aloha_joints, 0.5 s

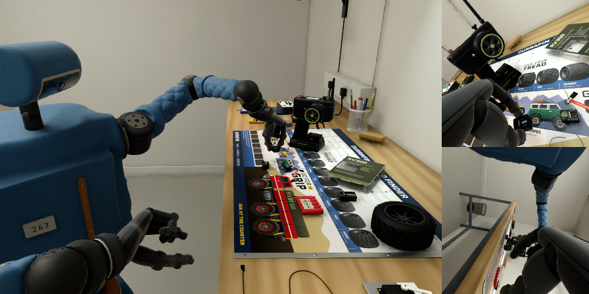R joints 103 25 -91 95 -23 33 45, 522 115 963, 39 81 -44, -84 51 20, 28, tips 17 15 124, 26 77 125, 6 44 75, -13 41 67. L joints 72 117 -50 121 70 -95 91, 333 631 959, 0 0 -100, -10 -99 0, 7, tips 16 -30 123, 25 -61 124, 6 -45 63, -14 -43 57. Torso joints 209. Camera 907 -133 1333, -69 63 -37, 68 73 -3
[1.259, 2.037, -0.877, 2.118, 1.224, -1.651, 1.594, 0.07, 0.016, -0.030, 0.123, 0.025, -0.061, 0.124, 0.006, -0.045, 0.063, -0.014, -0.043, 0.057, 1.792, 0.438, -1.589, 1.659, -0.402, 0.582, 0.777, 0.30, 0.017, 0.015, 0.124, 0.026, 0.077, 0.125, 0.006, 0.044, 0.075, -0.013, 0.041, 0.067, 0.209]

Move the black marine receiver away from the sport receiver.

[1.261, 2.044, -0.777, 2.007, 1.263, -1.698, 1.453, 0.00, 0.018, -0.041, 0.119, 0.024, -0.050, 0.120, 0.006, -0.045, 0.063, -0.013, -0.043, 0.057, 1.792, 0.438, -1.589, 1.659, -0.402, 0.582, 0.777, 0.29, 0.017, 0.015, 0.124, 0.026, 0.076, 0.125, 0.006, 0.044, 0.075, -0.013, 0.041, 0.067, 0.209]
